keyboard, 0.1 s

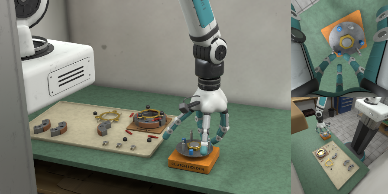R 158 598 1206, 0 100 0, 20 0 98, 113, tips 0 -125 122, 111 -36 130, 10 15 147, -30 41 147, -17 -6 147. Base. Camera 667, -1 37 93, 100 2 0

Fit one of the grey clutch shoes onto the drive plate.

> r10 x1
